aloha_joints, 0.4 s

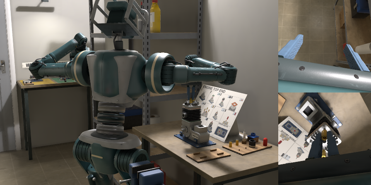R joints 85 43 -78 104 -92 98 -149, 456 -181 253, 0 0 -100, -48 88 0, 12. L joints 123 101 -87 126 -115 105 59, 339 530 422, 46 49 -74, 72 -69 0, 95. Torso joints 421. Base. Camera -1178 -864 612, 83 52 -18, 53 -85 -1
[2.140, 1.767, -1.519, 2.203, -2.007, 1.828, 1.023, 0.86, 1.477, 0.755, -1.370, 1.808, -1.607, 1.717, -2.595, 0.11, 0.421, 0.000, 0.000, 0.000]

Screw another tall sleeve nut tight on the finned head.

[2.140, 1.767, -1.519, 2.203, -2.007, 1.828, 1.023, 0.86, 1.461, 0.755, -1.378, 1.806, -1.624, 1.701, -2.598, 0.08, 0.421, 0.000, 0.000, 0.000]
